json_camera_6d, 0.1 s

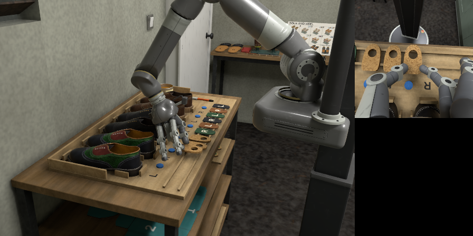R 19 90 1269, 49 86 17, -32 36 -88, 28, tips 0 -27 176, 30 115 165, 0 25 178, -30 117 164. Base. Camera 641, 2 -92 -39
{"arm": {"position": [0.019, 0.090, 1.269], "rotation": [0.811, -0.375, -0.448, -0.320, 0.356, -0.878], "gripper": 0.028, "thumb": [0.000, -0.027, 0.176], "index": [0.030, 0.115, 0.165], "middle": [0.000, 0.025, 0.178], "ring": [-0.030, 0.117, 0.164]}, "base": [0.000, 0.000, 0.000]}

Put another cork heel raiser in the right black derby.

{"arm": {"position": [0.012, 0.053, 1.278], "rotation": [0.845, -0.310, -0.435, -0.320, 0.358, -0.877], "gripper": 0.013, "thumb": [0.000, -0.024, 0.175], "index": [0.030, 0.113, 0.167], "middle": [0.000, 0.020, 0.177], "ring": [-0.030, 0.118, 0.162]}, "base": [0.000, 0.000, 0.000]}
